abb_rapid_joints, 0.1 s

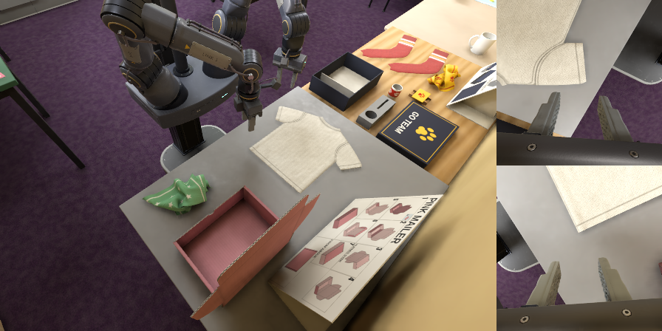R joints -13 36 19 98 -33 63 -20, 434 -43 160, -1 0 -100, 94 -35 0, 45. L joints -12 15 -6 116 -23 54 -49, 382 209 161, -1 0 -100, -94 -35 0, 45. Torso joints 505. Base. Camera 878 -477 832, -39 39 -83, 69 73 2
T_ROB_R: MoveAbsJ [-13.3,36.0,19.4,98.4,-32.6,62.6,-19.8], vmax, fine, tool0;
T_ROB_R: g_MoveTo 45.0;
T_ROB_L: MoveAbsJ [-12.1,14.9,-6.2,115.8,-22.9,54.1,-49.0], vmax, fine, tool0;
T_ROB_L: g_MoveTo 45.0;
Set_torso [505.2];
Set_base [0.0,0.0,0.0];

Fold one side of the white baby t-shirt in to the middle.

T_ROB_R: MoveAbsJ [-13.4,41.0,18.5,98.7,-35.7,58.0,-21.5], vmax, fine, tool0;
T_ROB_R: g_MoveTo 43.0;
T_ROB_L: MoveAbsJ [-9.2,18.4,-6.9,119.3,-25.2,46.3,-53.2], vmax, fine, tool0;
T_ROB_L: g_MoveTo 43.0;
Set_base [-0.2,0.1,0.0];
